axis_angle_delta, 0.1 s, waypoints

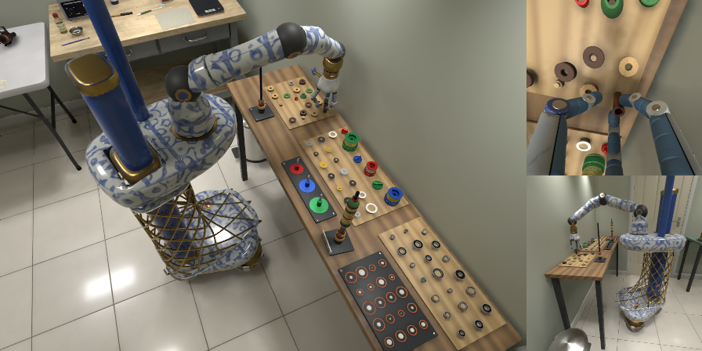R 616 -114 833, 0 1 -100, 84 -54 -1, 26, tips 0 -28 146, 15 8 147, -15 8 148. Base. Camera -251 -774 1760, 37 46 -81, 77 -63 -1

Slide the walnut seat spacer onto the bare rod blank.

position: -0.5 0.4 3.9; gripper: 1.1; thumb: 0.0 0.0 0.0; index: -1.0 0.1 -0.2; middle: 1.0 -0.2 -0.3
base: 0.0 0.0 0.0
